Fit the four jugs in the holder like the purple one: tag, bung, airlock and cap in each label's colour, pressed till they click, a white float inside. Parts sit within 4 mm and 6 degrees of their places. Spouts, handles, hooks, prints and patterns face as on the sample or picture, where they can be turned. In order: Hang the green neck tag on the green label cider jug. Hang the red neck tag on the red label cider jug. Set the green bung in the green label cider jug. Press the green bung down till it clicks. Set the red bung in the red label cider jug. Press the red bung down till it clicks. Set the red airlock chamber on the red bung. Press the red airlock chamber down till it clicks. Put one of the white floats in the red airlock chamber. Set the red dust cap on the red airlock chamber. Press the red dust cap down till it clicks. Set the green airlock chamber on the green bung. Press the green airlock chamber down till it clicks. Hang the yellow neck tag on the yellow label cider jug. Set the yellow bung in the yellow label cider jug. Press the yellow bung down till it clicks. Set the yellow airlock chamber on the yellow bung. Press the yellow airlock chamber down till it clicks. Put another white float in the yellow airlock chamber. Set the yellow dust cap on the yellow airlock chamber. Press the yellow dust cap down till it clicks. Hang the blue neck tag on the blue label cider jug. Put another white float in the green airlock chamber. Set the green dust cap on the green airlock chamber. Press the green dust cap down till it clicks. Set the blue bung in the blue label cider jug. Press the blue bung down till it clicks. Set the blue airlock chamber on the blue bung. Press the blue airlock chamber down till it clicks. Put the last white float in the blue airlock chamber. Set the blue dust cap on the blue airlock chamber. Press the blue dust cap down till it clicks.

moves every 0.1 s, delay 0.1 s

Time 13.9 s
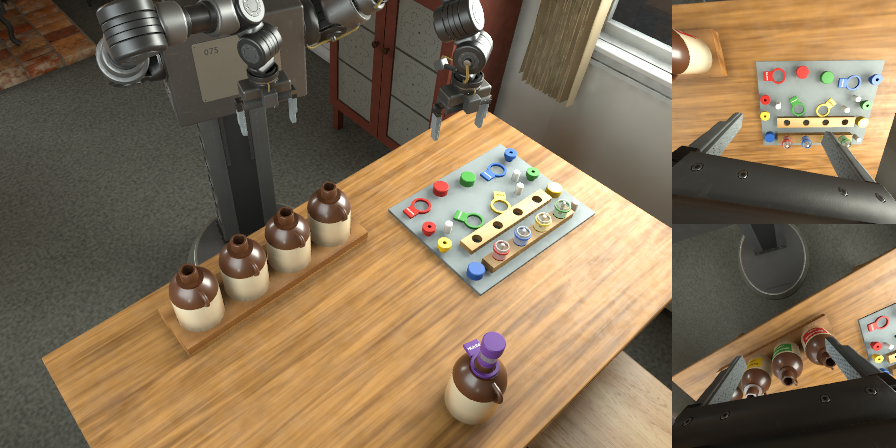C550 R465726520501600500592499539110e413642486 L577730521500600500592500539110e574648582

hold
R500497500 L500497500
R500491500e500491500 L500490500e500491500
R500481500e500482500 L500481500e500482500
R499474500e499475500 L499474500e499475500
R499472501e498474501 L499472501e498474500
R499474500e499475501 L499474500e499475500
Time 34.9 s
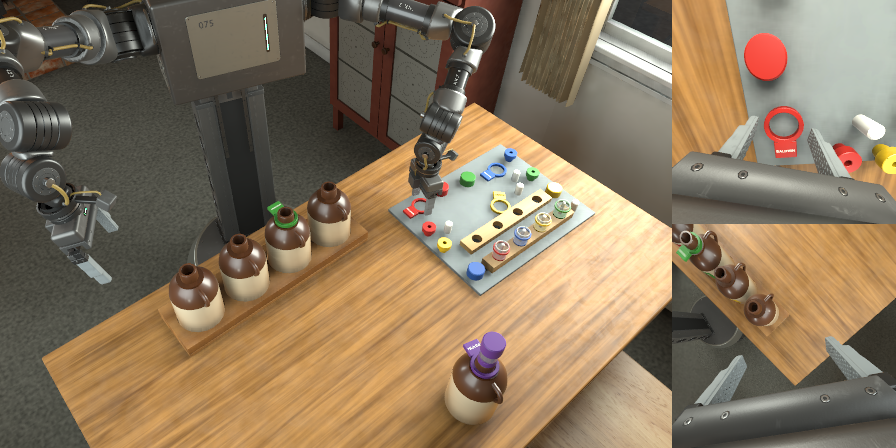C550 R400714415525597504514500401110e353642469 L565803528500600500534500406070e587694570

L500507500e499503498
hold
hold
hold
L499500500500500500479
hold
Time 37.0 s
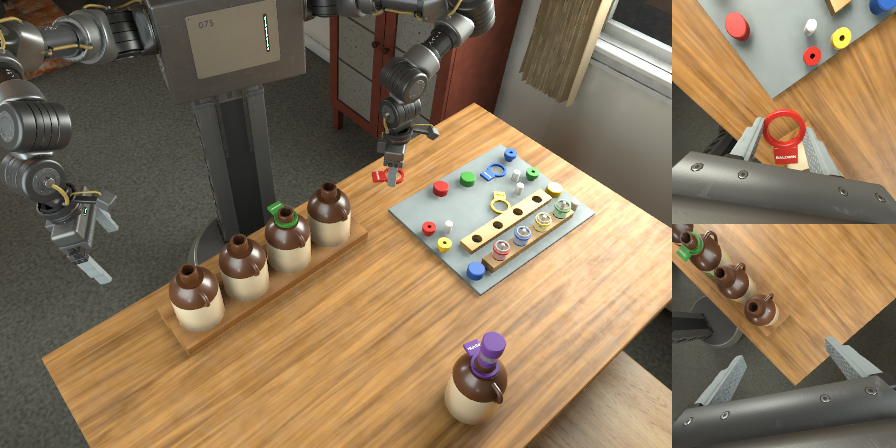C550 R400714415525597504514500401110e353642469 L537762517500600500469500405054e578667553

L446467478500537500500
L443471477500538501500e458473460
L443478476500538501500
L444485477500537501500
L453499481500531500500
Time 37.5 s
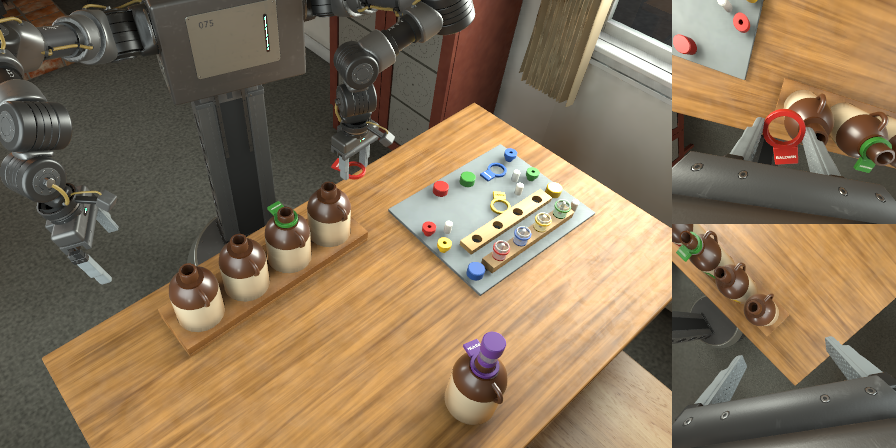C550 R400714415525597504514500401110e353642469 L510749506500600500419500441054e559656534

L464509485500524500500
L479515491500514500500
L491513496500507501500
L498509500
hold
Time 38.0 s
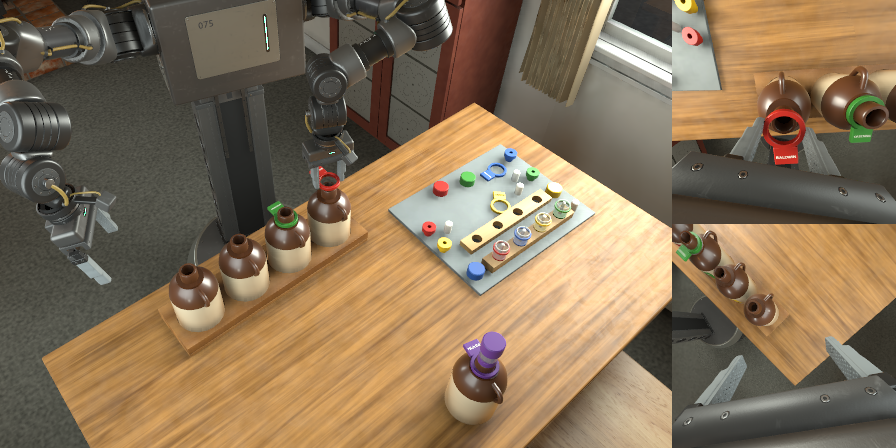C550 R400714415525597504514500401110e353642469 L500754501500600501408500462054e550660526

hold
hold
hold
L500501500
L501503500
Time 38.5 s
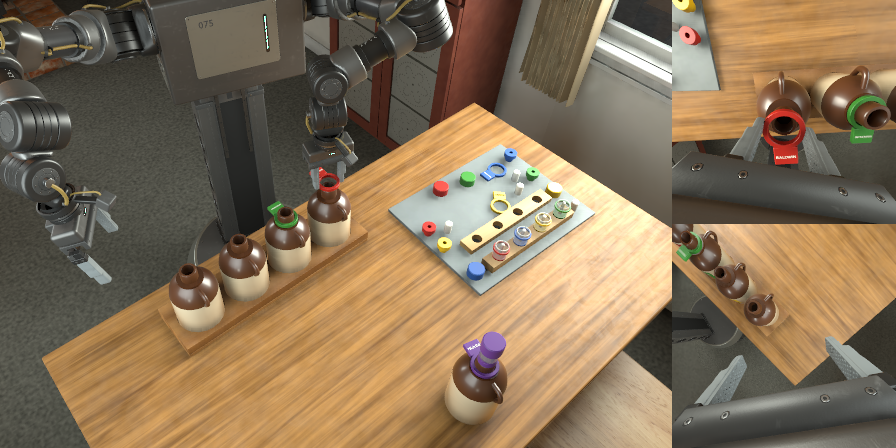C550 R400714415525597504514500401110e353642469 L500755501500600500408500461054e550660526

L501505500
L500505500
L500506500
L500506500
L500507500
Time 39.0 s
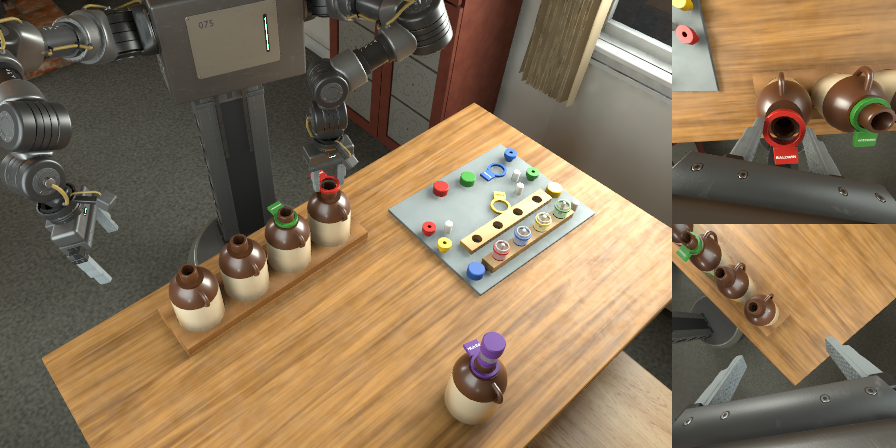C550 R400714415525597504514500401110e353642469 L500757501500600500408500461054e550662525

L500506500
L500506500
L500506500
L500507501
L500507501
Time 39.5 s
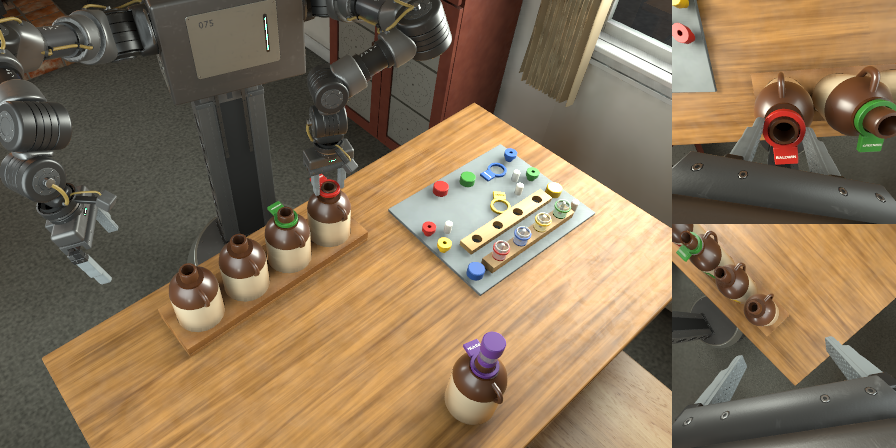C550 R400714415525597504514500401110e353642469 L500760501500600500408500461054e550664524

L500506500
L500506500
L500505500
L500504500
L500502500
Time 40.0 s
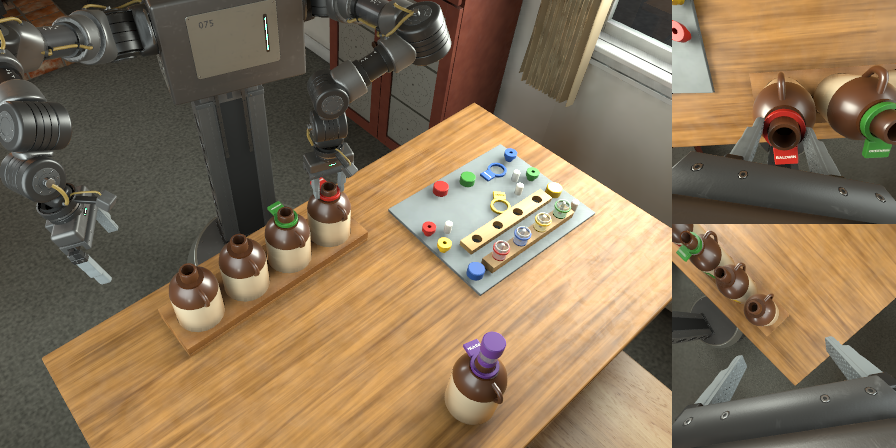C550 R400714415525597504514500401110e353642469 L500763501500600500408500461054e550667524

hold
hold
L500500500500500500513
hold
hold
hold
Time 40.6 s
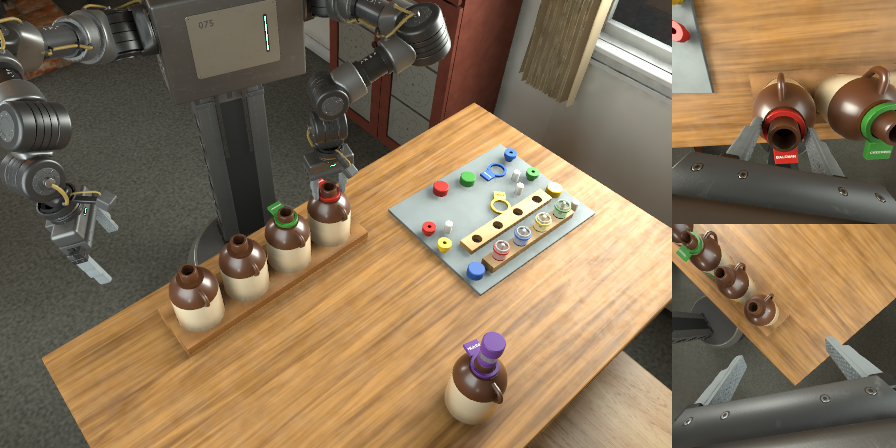C550 R400714415525597504514500401110e353642469 L500763501500600500408500461067e550667524

hold
L500495501
L500487501e500487503
L506477503
L516471506500501500485
L533474512499502499500
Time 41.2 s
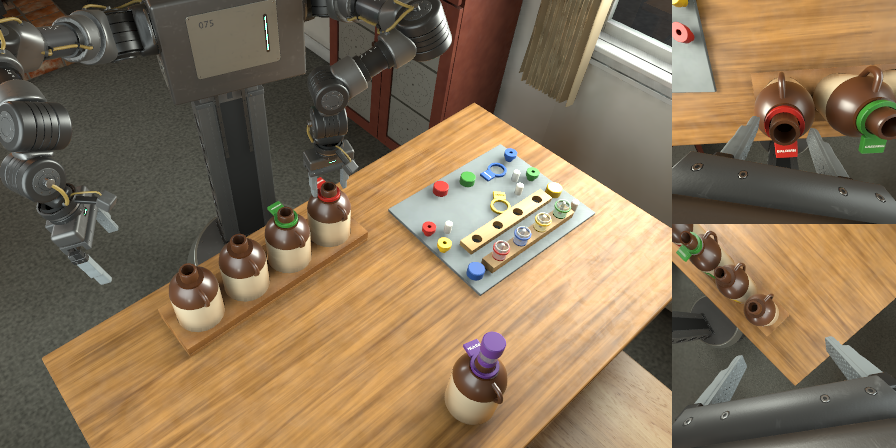C550 R400714415525597504514500401110e353642469 L501758502500600500408500461067e552661527

L551483518498503499500
L563494523498503499500
L568502525498503499500e550501553
L568506525497504499500e546506556
L567509525497504499500e542509559
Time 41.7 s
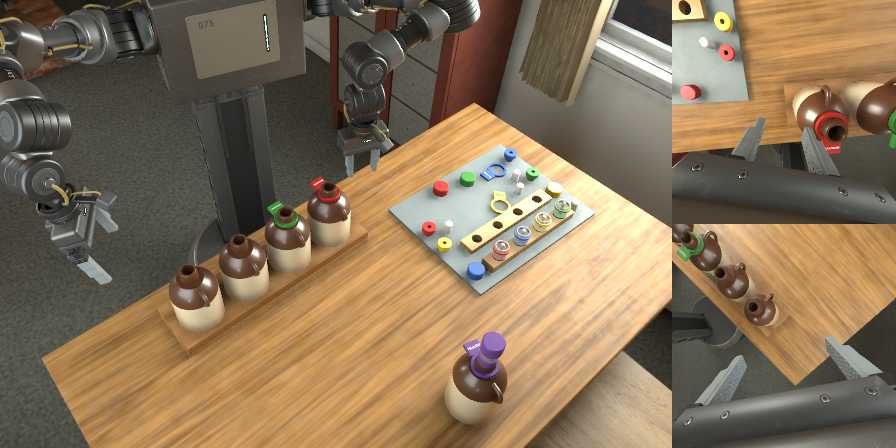C550 R400714415525597504514500401110e353642469 L527753511501600497406500466052e573659549

L565510525497504499500
L566512525498503499500
L566513524498503499500
L567515524498503498500
L565516524497504498500e517518555
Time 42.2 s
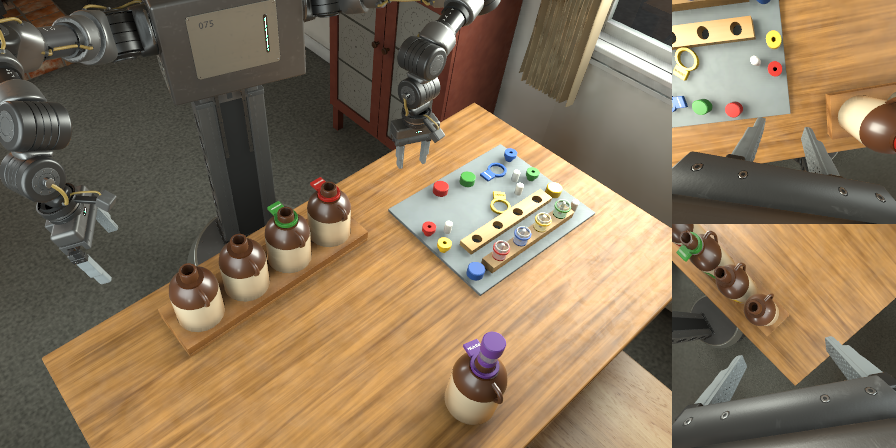C550 R400714415525597504514500401110e353642469 L559758523501600493404499471052e588667578

L564516524497504499500
L564517524497504499500e509522549
L565518524497503499500
L565519524497503499500
L565519523497503499500
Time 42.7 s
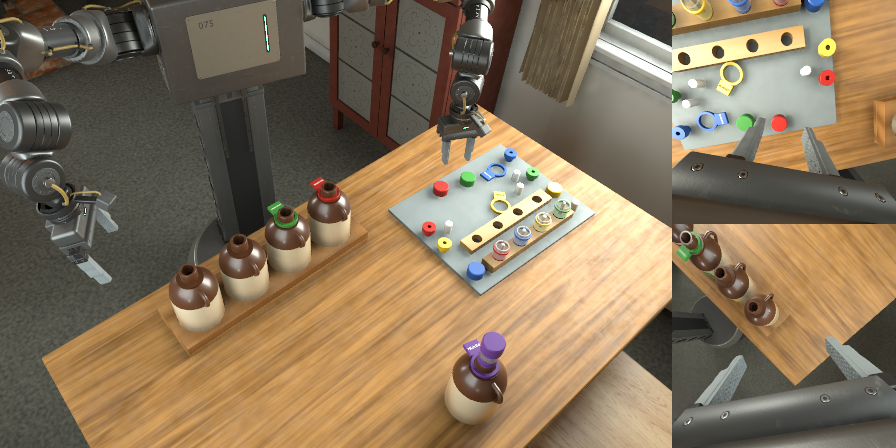C550 R400714415525597504514500401110e353642469 L590766535502599488403499477052e593677601

L564520524498504498500
L564521523497504498500
L562522523497504499500
L563523523497503499500
L562524522497503499500
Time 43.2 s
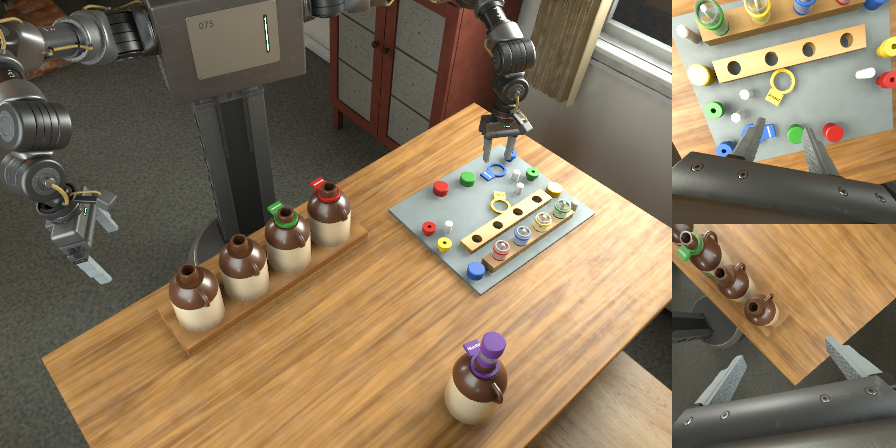C550 R400714415525597504514500401110e353642469 L620777546502599483401499483052e593683607

L561526520497503499500e501521478
L554526518498503499500
L544526515498503499500
L530521509
L518517505
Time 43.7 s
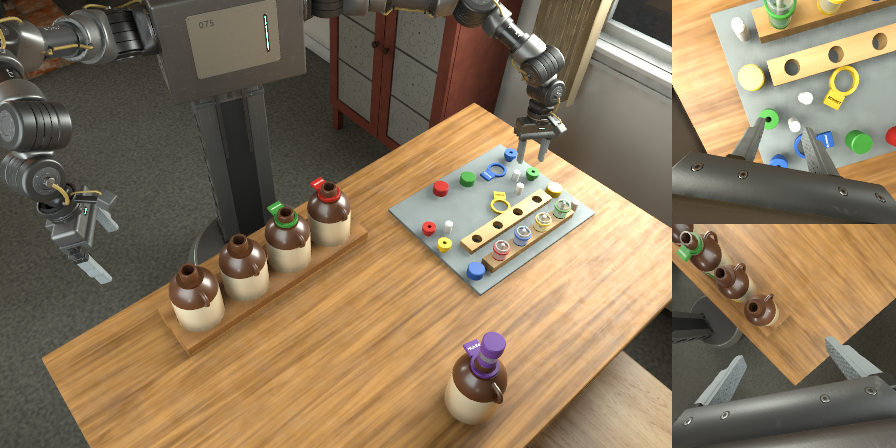C550 R400714415525597504514500401110e353642469 L646789556502598480401499488052e592693595

L508511500
hold
hold
hold
hold
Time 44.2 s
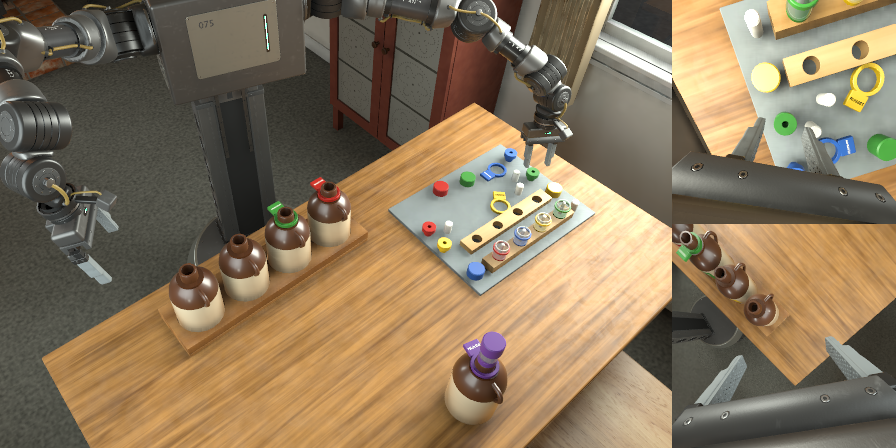C550 R400714415525597504514500401110e353642469 L649792557502598479401500488052e592697591

L498508499
L497516499
L498520499500501500500
L499517499
L500512499
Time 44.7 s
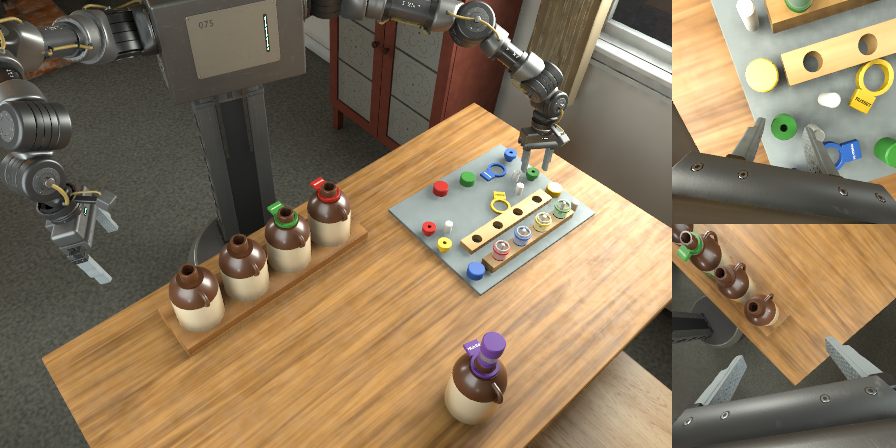C550 R400714415525597504514500401110e353642469 L649799556502598479401500489052e591702589

L500507500
hold
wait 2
L500500500500500500479
hold
hold
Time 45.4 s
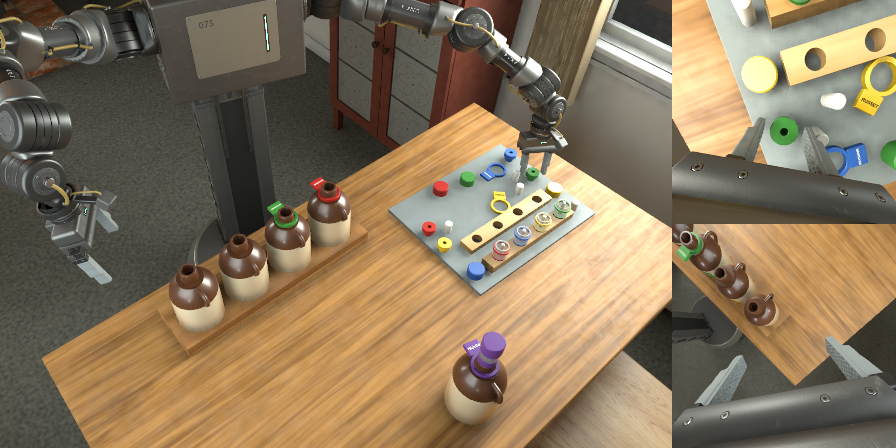C550 R400714415525597504514500401110e353642469 L649801556502598479401500489052e590703588

hold
hold
hold
L500496500500500500494
L499488500
L496475497
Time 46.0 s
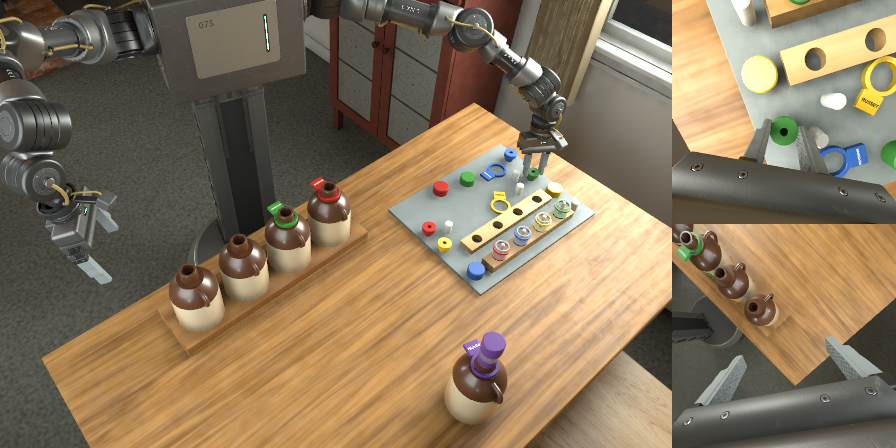C550 R400714415525597504514500401110e353642469 L649800556502598479401500489035e591702589

L489461493
L479451486
L468449479500500500500
L458453472
L453458469
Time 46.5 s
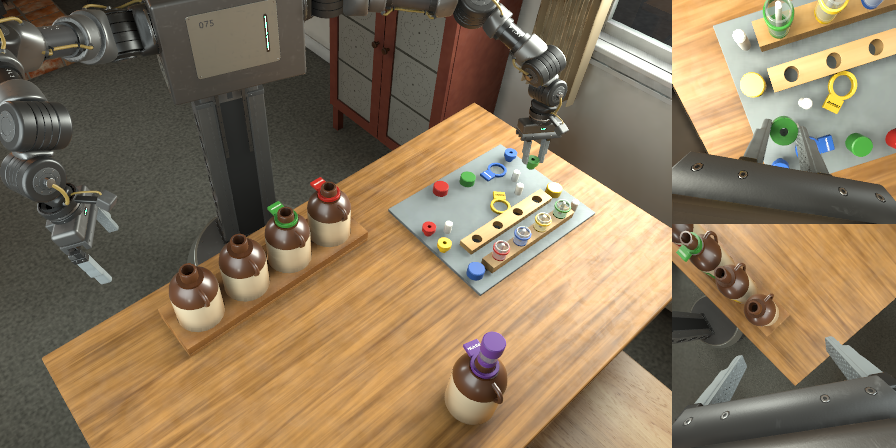C550 R400714415525597504514500401110e353642469 L640780550503598479401501488035e593686602

L450464468
L447469467
L444472466
L443475466e500488490
L442477466e499486482
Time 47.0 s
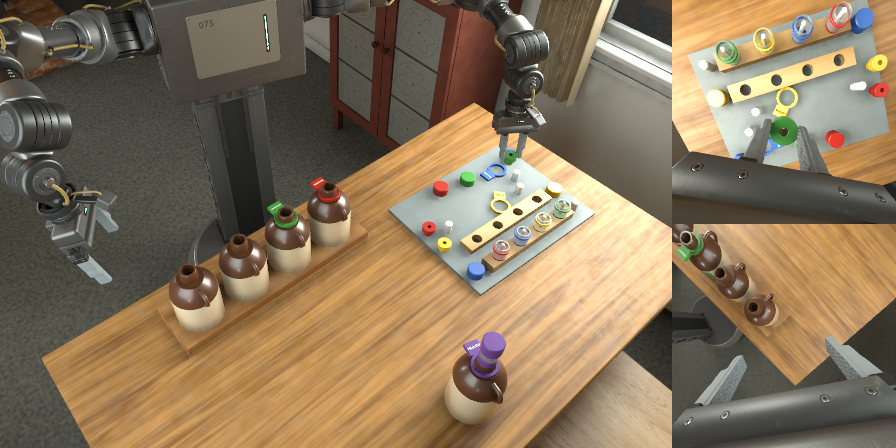C550 R400714415525597504514500401110e353642469 L615764535503598479401501489035e593680604

L441480467
L440482469
L439483469
L439485470
L438486470
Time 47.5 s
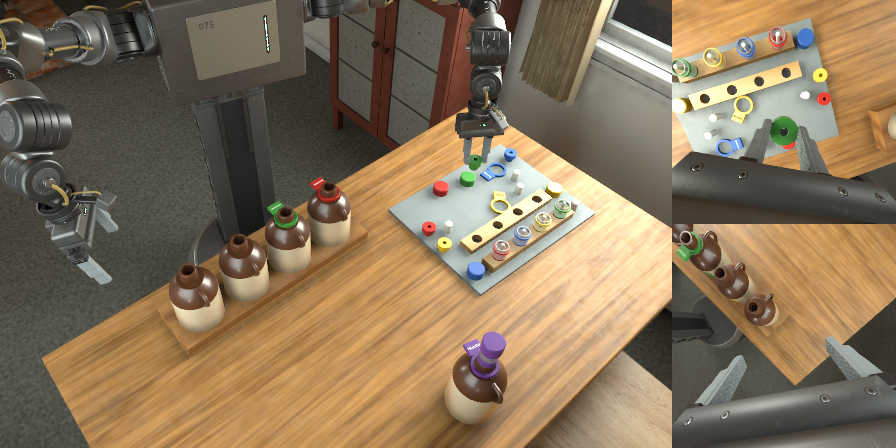C550 R400714415525597504514500401110e354642469 L587755519503598479401501488035e592674591

L437487471e490484455
L436488472
L436490473
L436491474e478479448
L436491475e473476447
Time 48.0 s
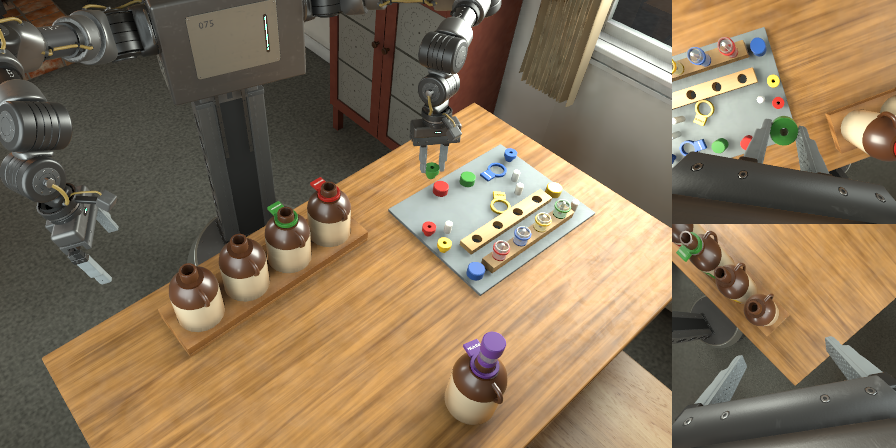C550 R400714415525597504514500401110e353642469 L557749506503598479401501489035e585667567

L435491476e468479446
L434493477e465487446
L435494477e462490448
L434495478e457490449
L434496479
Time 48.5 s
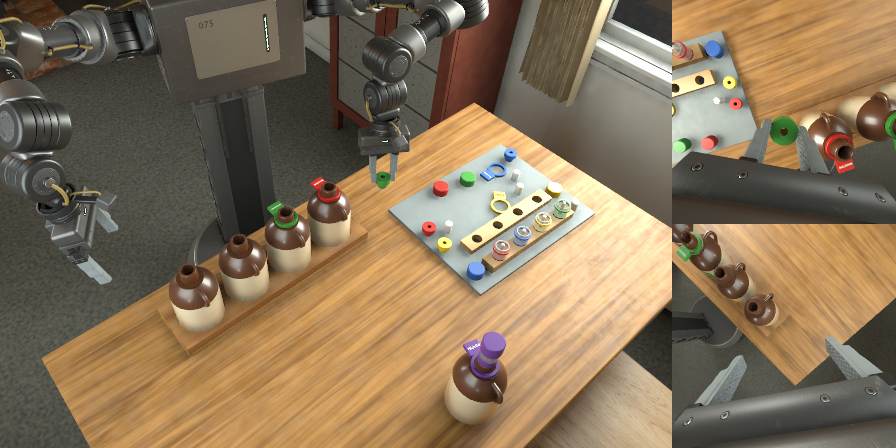C550 R400714415525597504514500401110e353642469 L526746494503598479401500488035e567659541

L433497480e447486455
L434498481e443484460
L434500482e441488463
L435502484e442497467
L440504486
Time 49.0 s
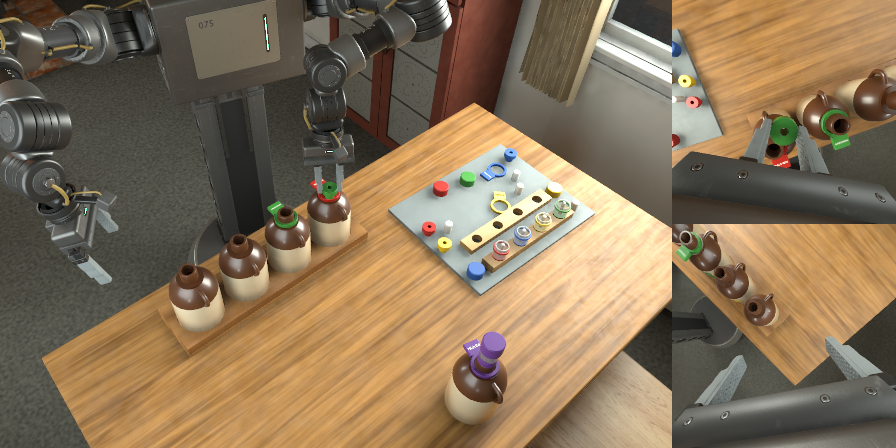C550 R400714415525597504514500401110e353642469 L494745485503598479401501488035e540654522

L450507488
L463508491
L478509495
L489507498
hold
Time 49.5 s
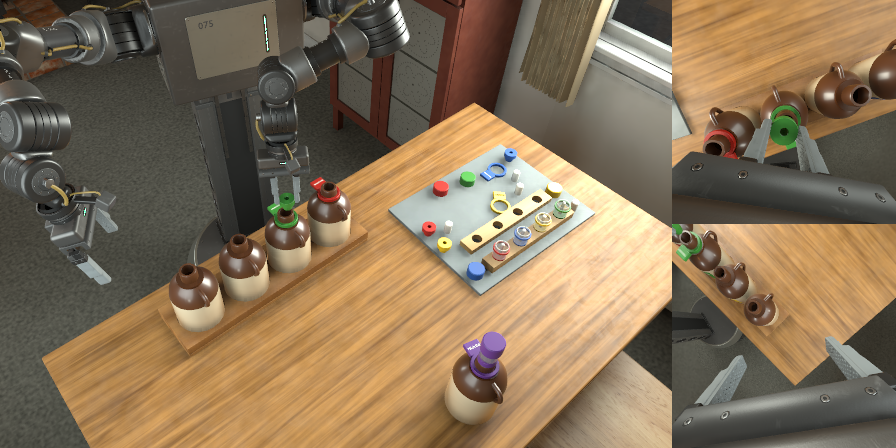C550 R400714415525597504514500401110e353642469 L475749480503598479401500489035e525658514

L500501500
hold
hold
hold
L500501500
L500503500
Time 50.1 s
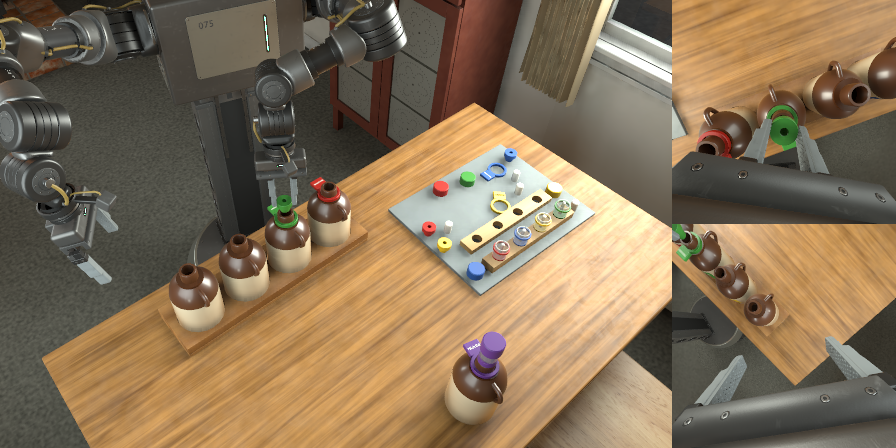C550 R400714415525597504514500401110e353642469 L475750480503598479401500489035e525658514

L500505500
L500505500
L500506500
L500506501
L500507501
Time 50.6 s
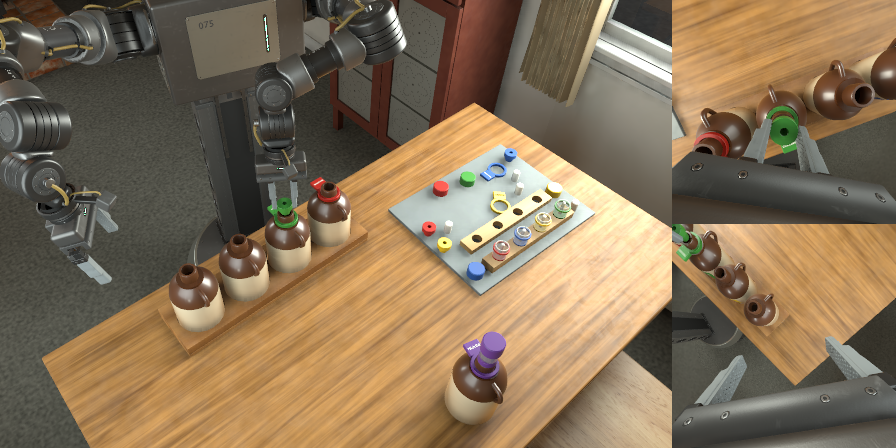C550 R400714415525597504514500401110e353642469 L475752480503598479401500489035e525660514

L500506501
L500506500
L500506500
L500505500
L501503500
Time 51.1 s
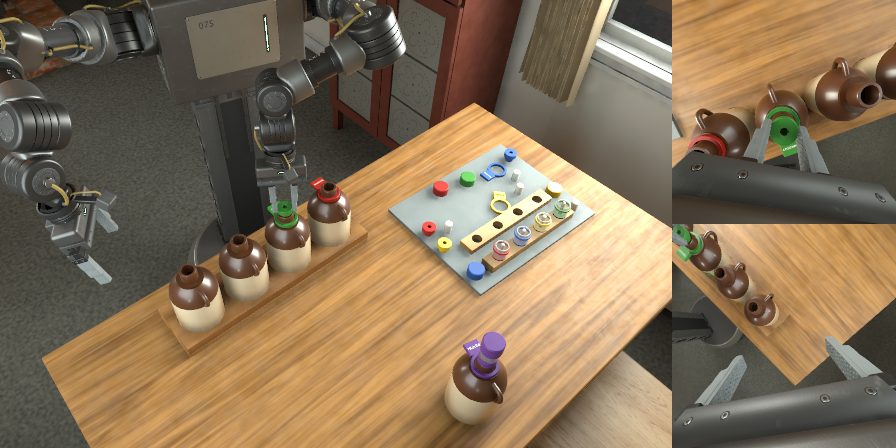C550 R400714415525597504514500401110e353642469 L475755480503598479401500489035e525662513

hold
hold
L500500501501500500511
hold
hold
L500500500
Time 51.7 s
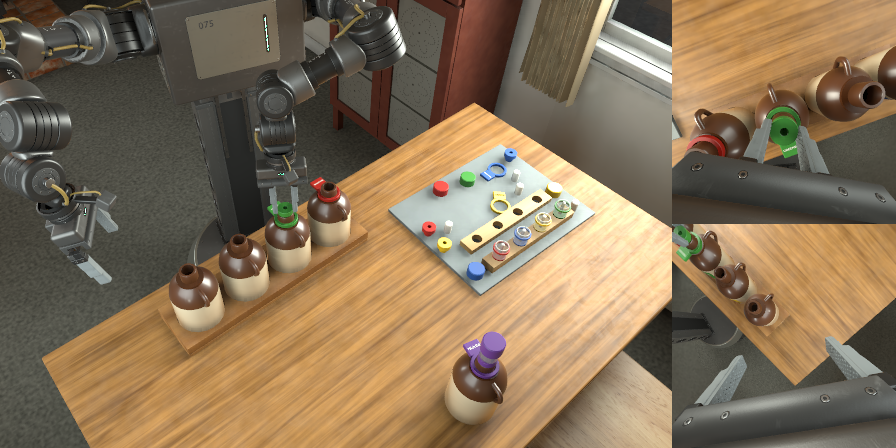C550 R400714415525597504514500401110e353642469 L475756480503598480401500489045e525663513

hold
L500497500
L500491500
L500489497
L501491493
L501495493
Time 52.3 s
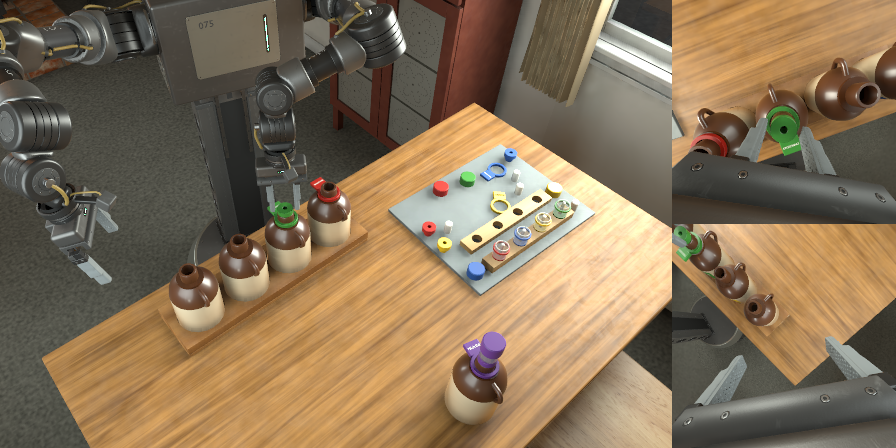C550 R400714415525597504514500401110e353642469 L475753479503598480401500489046e525661513

hold
hold
L501500500499500500471
hold
hold
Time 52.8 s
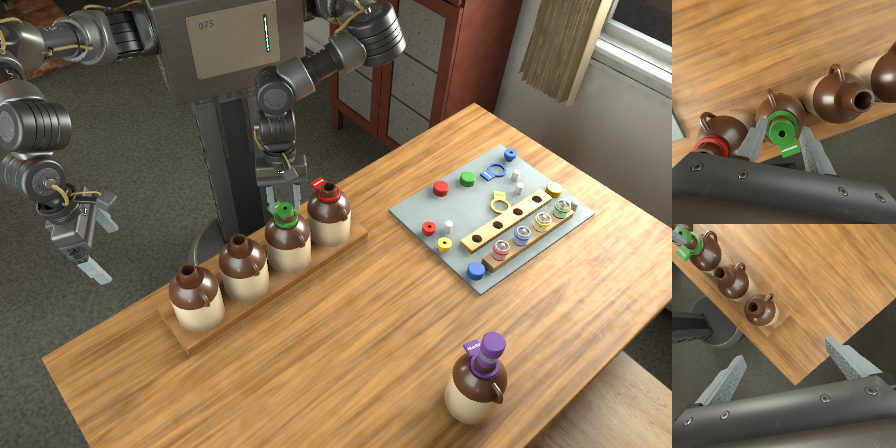C550 R400714415525597504514500401110e353642469 L475752478503598480401500489039e525660513

hold
hold
L500502500
L500504500
L500508500
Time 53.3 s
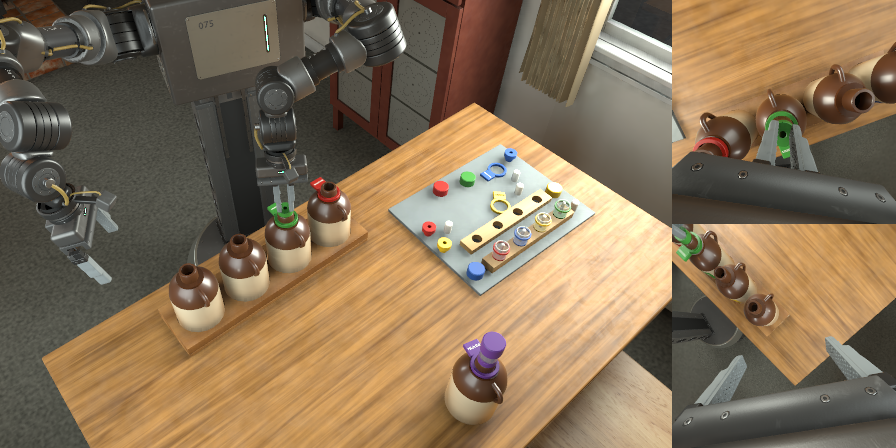C550 R400714415525597504514500401110e353642469 L475753478503598479401500489017e525661513

L500511500
L500515501
L500518500501500500500
L500520500
L500521500
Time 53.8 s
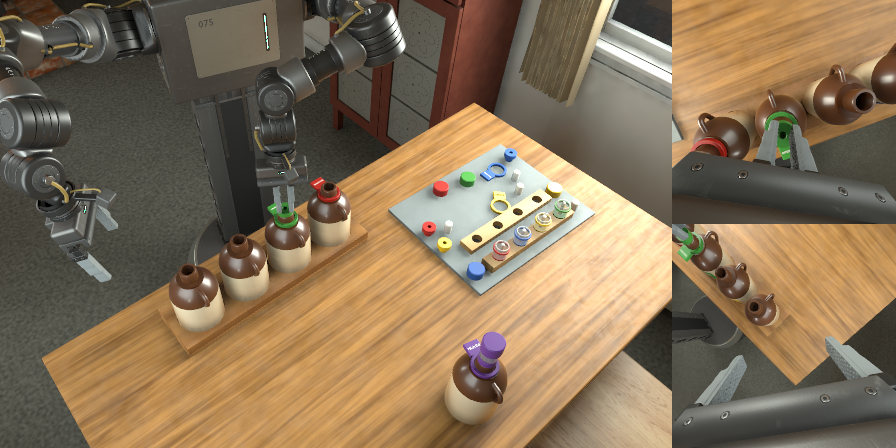C550 R400714416526597503514500401110e353642469 L475753478503598478401500488017e525662513

L500521500
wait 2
L500510500
L500499501e500495501
L501492501e501489503
L505485502
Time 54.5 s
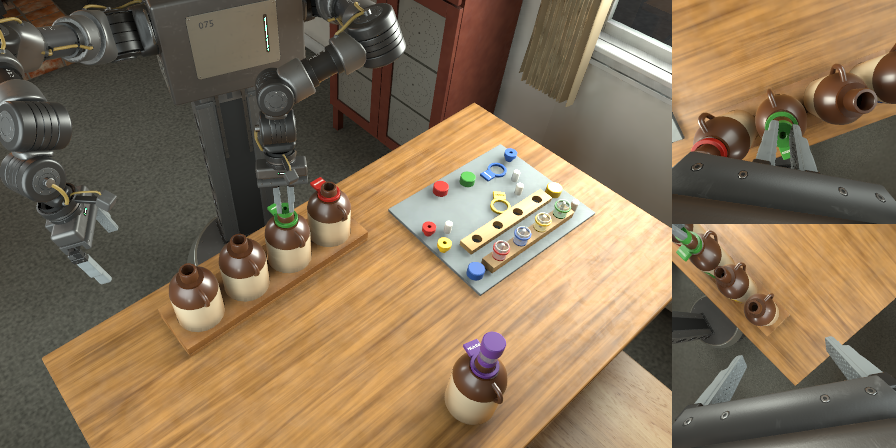C550 R400715414525597504514500401110e353642469 L475753477502598480401500489017e525660513

L520482507501500500500
L537484512502500500534
L554496515503500501500
L561508516504500501500
L564517517505500501500
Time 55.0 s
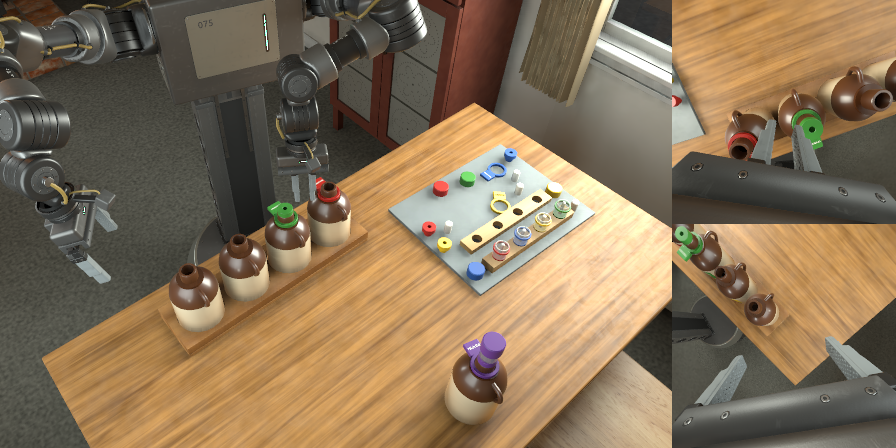C550 R400714415526597504514500401110e353642469 L493748483502599483401500489038e541657521

L561521517504500500500e547512526
L560524518504500500500
L559526518504500500500
L559527517504500500500
L559529516504500500500
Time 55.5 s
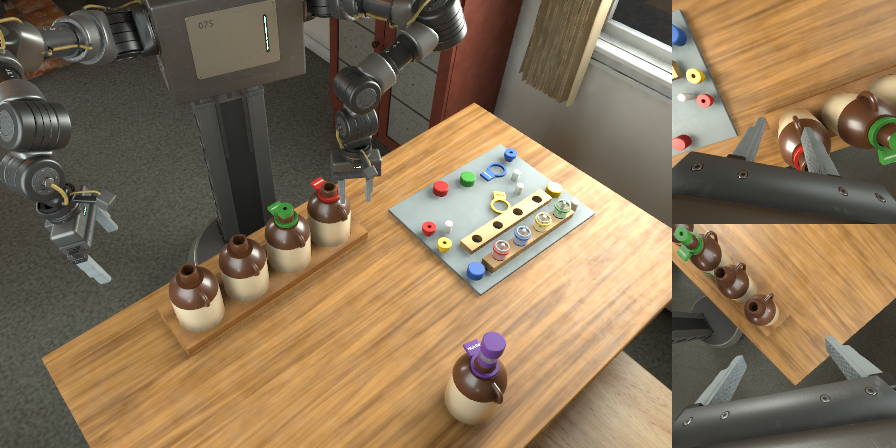C550 R400714415526597504514500401110e353642469 L522760491501599490401500489051e563665535

L557531516504500500500
L557532516503500500500e526518526
L556533516503500500500
L555534516503500500500
L552536515503499500500
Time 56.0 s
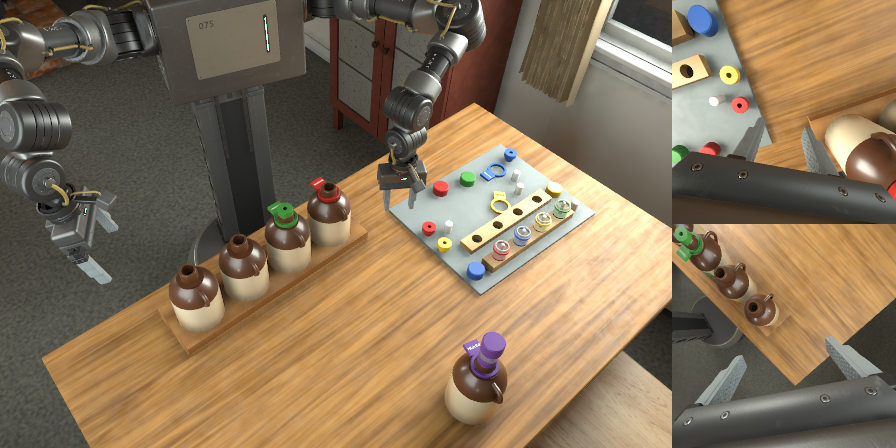C550 R400714415526597504514500401110e353642469 L549775499500600496401500489051e575674547

L549537514503499500500
L540534511502500500500
L530530509502500500500
L518522505e503519504
L509515503e502515502
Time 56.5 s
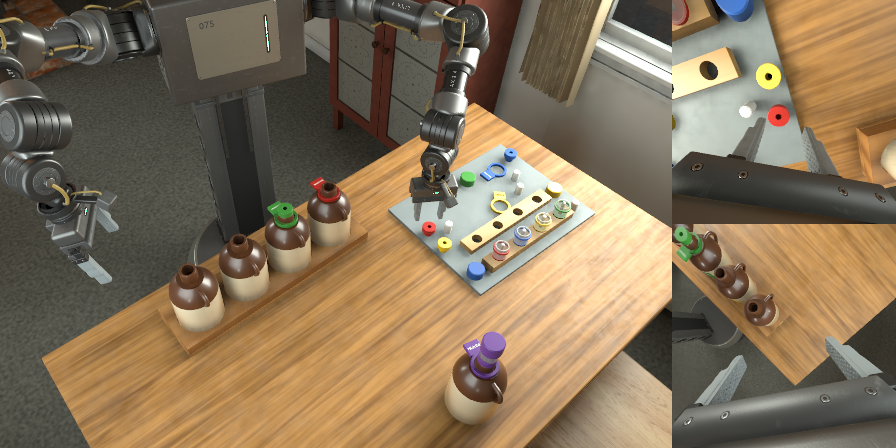C550 R400714415525597504514500401110e353642469 L567791504500600500401500488051e579685552

L503508501e501509502
Le501506501
hold
hold
hold
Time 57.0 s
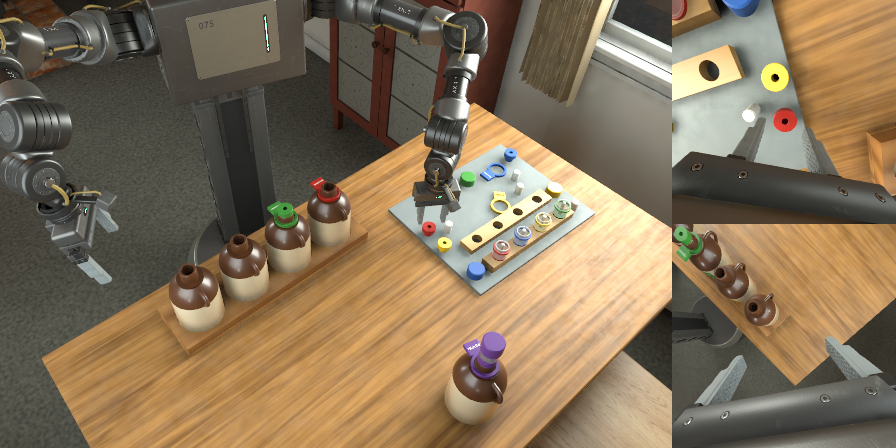C550 R400714415525597504514500401110e353642469 L568793504500600500401500488051e580688553

L499508500
L499516499
L499520500
L500517500
L500512500
L500507500
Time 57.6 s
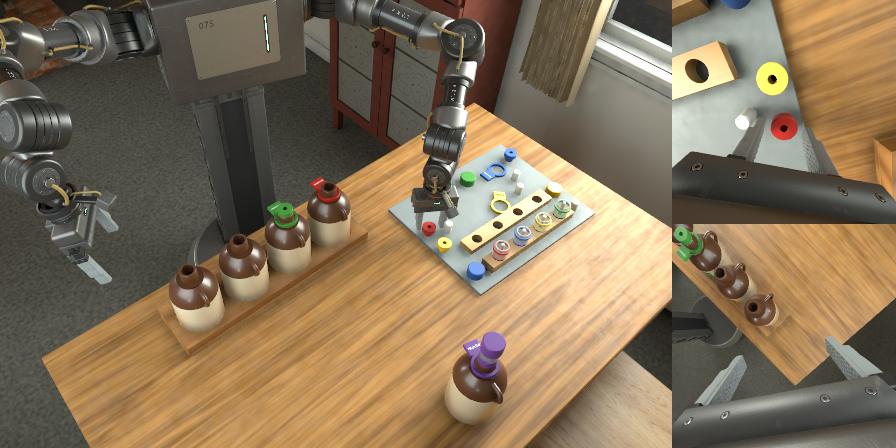C550 R400714415525597504514500401110e353642469 L567800504500600500401500488051e578693551

L500503500
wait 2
L500500500
hold
L500500500500500500479
hold
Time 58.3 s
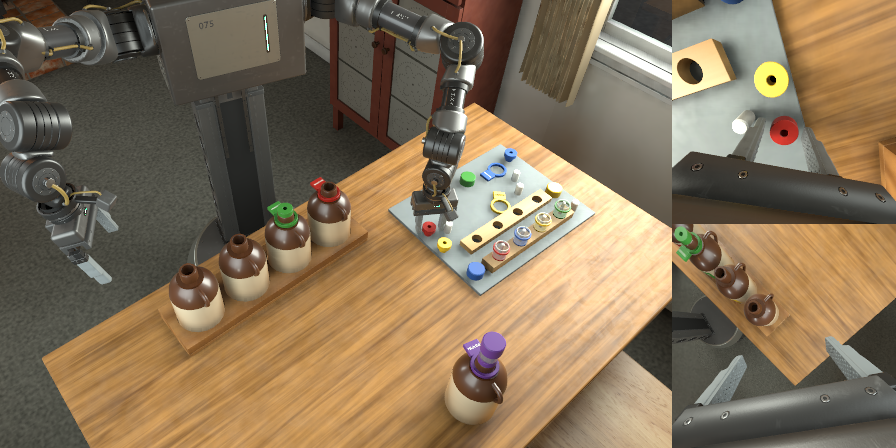C550 R400714415525597504514500401110e353642469 L567801504500600500401500488051e578693551

hold
hold
hold
hold
L499496500500500500496
L498489500
